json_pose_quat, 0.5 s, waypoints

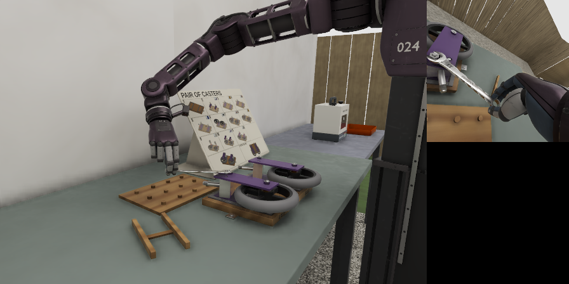R 382 -414 98, 1 3 -100, 35 94 3, 12, tips 13 26 104, 19 51 106, 6 52 105, -8 36 47, -18 36 43. Base. Camera 738 164 307, -63 -75 -21, -76 64 1
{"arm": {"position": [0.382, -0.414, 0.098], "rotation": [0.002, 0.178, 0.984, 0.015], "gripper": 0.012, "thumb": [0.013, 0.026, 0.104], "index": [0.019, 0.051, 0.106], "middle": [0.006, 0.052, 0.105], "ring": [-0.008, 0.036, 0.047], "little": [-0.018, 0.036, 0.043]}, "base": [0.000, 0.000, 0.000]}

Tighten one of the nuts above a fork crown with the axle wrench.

{"arm": {"position": [0.379, -0.423, 0.098], "rotation": [0.003, 0.215, 0.977, 0.016], "gripper": 0.000, "thumb": [0.015, 0.043, 0.098], "index": [0.018, 0.041, 0.101], "middle": [0.005, 0.043, 0.101], "ring": [-0.009, 0.035, 0.047]}}
